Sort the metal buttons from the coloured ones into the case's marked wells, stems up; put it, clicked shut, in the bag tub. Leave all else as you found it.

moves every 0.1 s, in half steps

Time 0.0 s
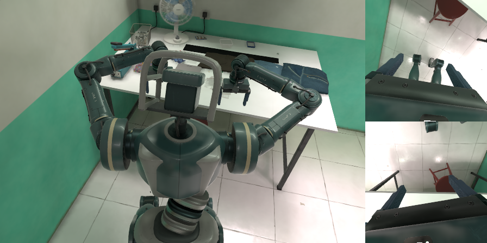C543 R564689487500600500400500500110e622645440 L480680493500600500600500500110e412637461

hold
Re500508503
Re499528511
Re500538513
Re500542513
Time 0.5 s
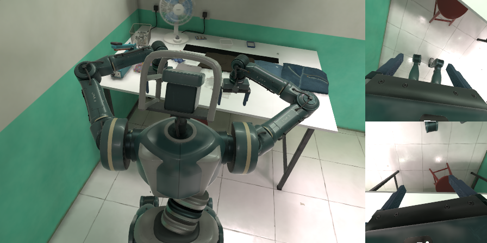C543 R564689487500600500400500500110e622650442 L480680493500600500600500500110e412637461

Re497538513
Re496542514
Re493540514
Re492540515
Re490544516
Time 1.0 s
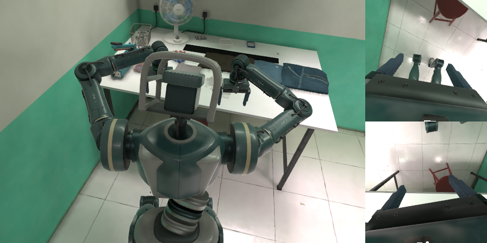C543 R564689487500600500400500500110e620661445 L480680493500600500600500499110e413638461

Re490538513 Le498500501
hold
hold
hold
hold
R500502500 L500502500
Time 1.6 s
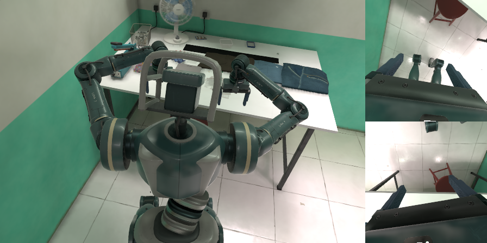C543 R564689487500600500400500500110e619665447 L480680493500600500600500500110e412638462

R500512500e498514501 L500512500e500508500
R500526500e498530501 L500526500e500524500
R500540500e500540500 L500540500e500536500
R500548500e502542499 L500548500e500542500
R500550500e503544497 L500550500e498546501
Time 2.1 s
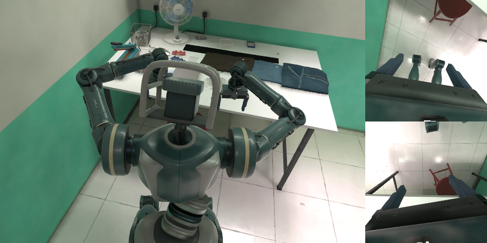C543 R564699487500600500400500500110e619673447 L480690493500600500600500500110e412645462

R500542500e500540500 L500542500e500542500
R500538500e500540500 L500538500e500540500
R500540500e500542500 L500540500e500540500
R500538500e500538500 L500538500e500538500
R500536500e500538500 L500536500e500538500
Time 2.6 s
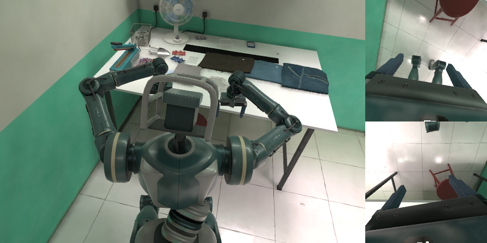C543 R564709487500600500400500500110e619684447 L480701493500600500600500500110e412656462

R500538500e500538500 L500538500e500538500
R500538500e500538500 L500538500e500538500
R500530500e498534501 L500530500e502534499
R500516500e497524503 L500516500e503522497
Le502508499
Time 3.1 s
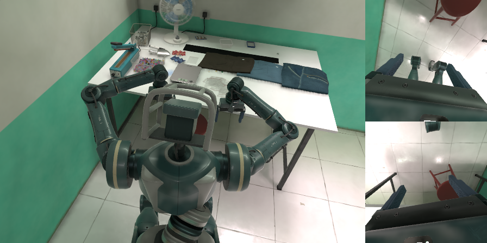C543 R564717487500600500400500500110e619693447 L480708493500600500600500500110e412665461

hold
L500500500
hold
hold
B500499501
B500497503
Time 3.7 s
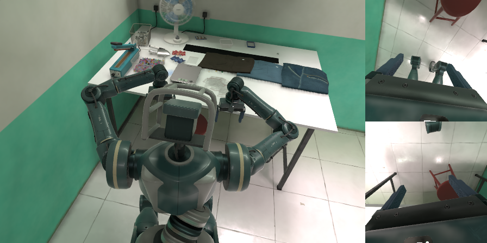C543 R564717487500600500400500500110e619693447 L480708493500600500600500500110e412665461

B500495506
B501493510
B501490513
B501487516
B501485519
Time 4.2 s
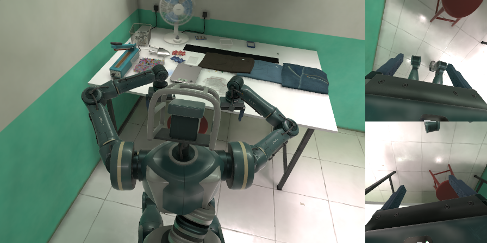C543 R564717490500600500400500496110e621693452 L480708493500600500600500504110e414665458

B502483522
B502481524
B502478528
B502476530
B503475532
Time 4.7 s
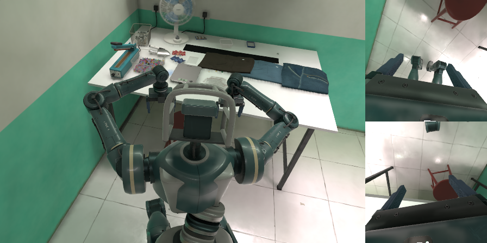C543 R564717496500600500401500487110e624693464 L480708491500600500599500513110e418665451

B503473535
B503471537
B504469540
B504467542
B504466543
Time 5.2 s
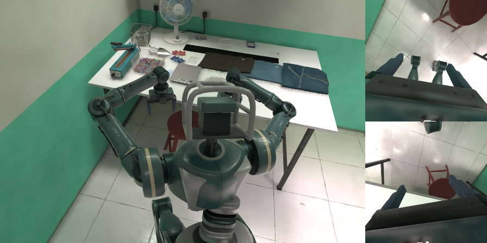C543 R563717506500600500404500473110e628693483 L481708489500600500596500527110e425665440

B504465544
B504464546
B504463548
B505462549
B505461550
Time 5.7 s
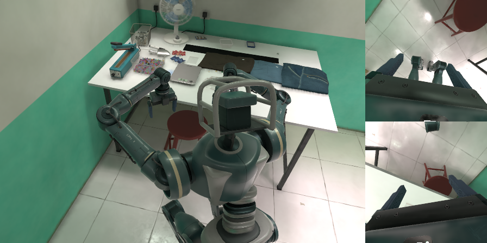C543 R561716518500600500410500456110e628693507 L482708487500600500590500544110e436665429

B505461550
B505460551
B505460552
B505460552
B505459553
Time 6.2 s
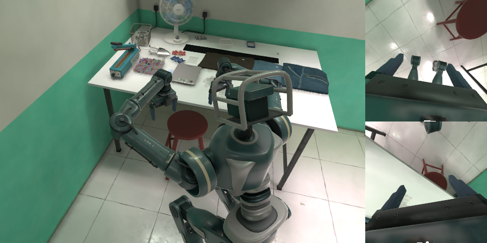C543 R555717531500600500420500440110e623693532 L484708485500600500580500560110e450665419

B505459552
B505459552
B505460551
B505461551
B505461550
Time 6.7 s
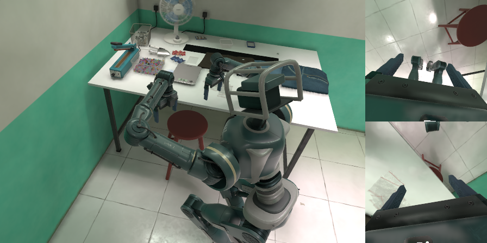C543 R547717542500600500433500426110e614693556 L487708483500600500567500574110e465665412

B504462549
B504463547
B504465545
B504466543
B504467542
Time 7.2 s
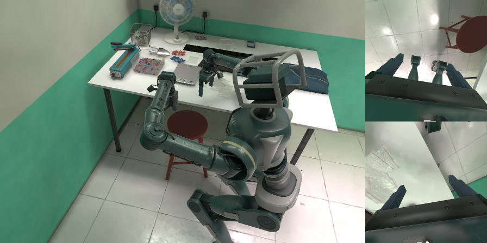C543 R539717550500600500447500415110e602693576 L489708482500600500553500585110e480665408

B504468540
B503471538
B503473536
B503474534
B502476530
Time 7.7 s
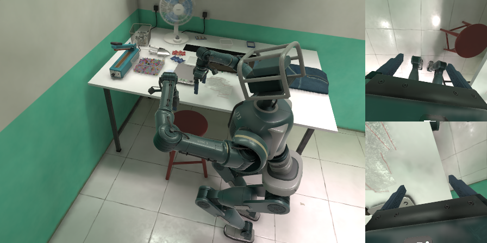C543 R530717556500600500460500409110e589693590 L491708482500600500541500591110e493665407

B502477528
B502480525
B502483523
B501485520
B501487517
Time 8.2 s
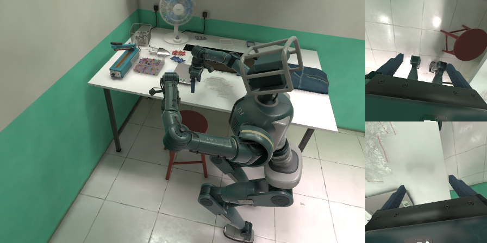C543 R525717559500600500468500405110e580693599 L492708481500600500533500594110e501665408

B501489514
B501491510
B501494507
B500497504
hold
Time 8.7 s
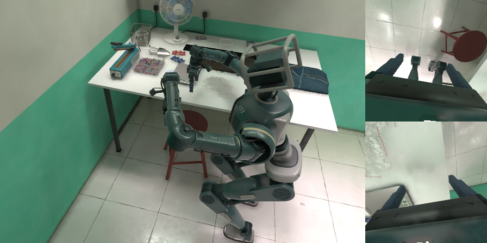C543 R523717560500600500472500404110e576693602 L493708482500600500529500596110e504665408

hold
hold
hold
R520498536495528509478e558490522
R540498573491556518500
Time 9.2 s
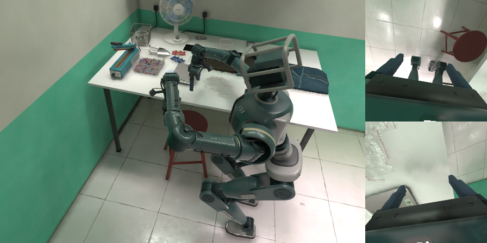C543 R525716565496600498459496409105e580692604 L493708481500600500529500596110e504665408

R550496591490568522500
R546496586490568522500
R545494585491566523500
R545494582491564523500
R545496582490564522500
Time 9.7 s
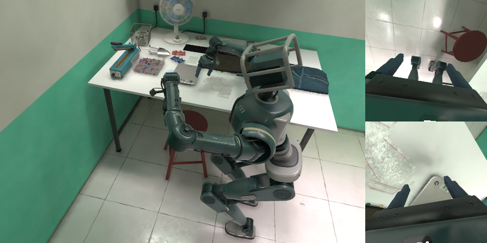C543 R537715588473596498417476450088e616690608 L493708481500600500529500596110e504665408

R548496585490566522500
R549496584490566522500
R548496582491564523500e600484461
R551494585491564523500
R553494589491566526500
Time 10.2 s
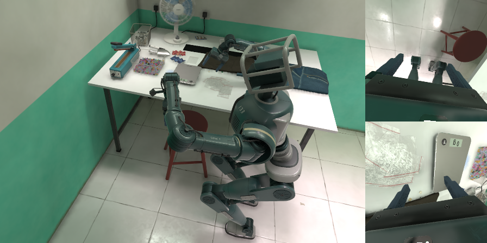C543 R549714609457590509410457502088e645685599 L493708481500600500529500596110e504665408

R553494589491564526500
R551496583491560523500e559496458
R555496584492562525500e550504460
R560496591492566528500
R564496595490566529500
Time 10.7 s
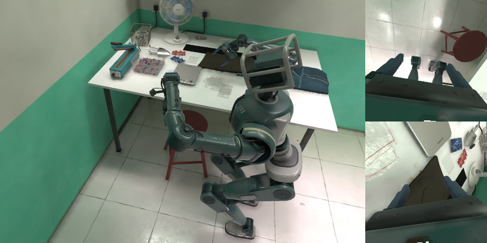C543 R566713635448578534446439558088e661684588 L493708481500600500529500596110e504665408

R564496592489564530500
R566498591490562532500
R567500590492560530500e519512482
R570500593493560532500
R570502590493560532500
